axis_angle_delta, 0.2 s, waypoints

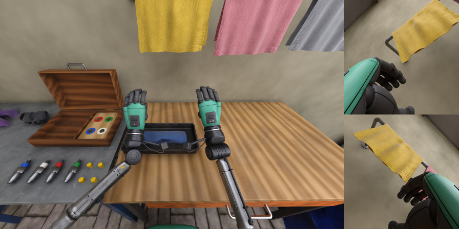R 549 -115 1048, 100 4 -4, 3 18 98, 43, tips 15 18 124, 21 76 126, 4 76 125, -12 77 122, -28 79 109. L 539 114 1043, 100 -1 -5, -5 0 -100, 44, tips 15 -18 124, 21 -76 126, 4 -77 125, -13 -77 121, -28 -78 110. Base. Head 0 34. Camera 140 0 1311, 75 0 -66, 0 -100 0

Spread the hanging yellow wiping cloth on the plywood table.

right position: 0.6 0.3 1.7; rotation: 0.24 -0.97 0.03 8.2; gripper: 4.3; thumb: 0.0 0.0 0.0; index: 0.0 0.0 0.0; middle: 0.0 0.1 0.0; ring: 0.0 0.1 0.0; little: 0.0 0.0 0.0
left position: 0.9 0.0 1.5; rotation: -0.01 -1.00 0.01 8.4; gripper: 4.4; thumb: 0.0 0.0 -0.1; ring: 0.0 0.0 0.0; little: 0.0 0.0 0.0
base: 0.0 0.0 0.0
head: -0.2 -0.4
